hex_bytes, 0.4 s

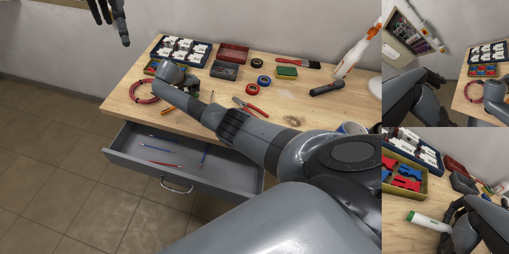R -9 619 636, 2 100 2, 75 -3 66, 6, tips 17 29 107, 25 58 109, 6 44 75, -13 40 66. L -171 227 449, 0 100 0, 45 0 -89, 96, tips 17 13 122, 29 -106 123, 6 -107 125, -18 -107 121. Camera 1518, 0 81 58, 100 0 0

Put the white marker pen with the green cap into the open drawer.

7F780278F800800800FFF80082E7F47FA7DD7F08008017D08008017D97FF800800800800800000800800800800800800800800800800800800
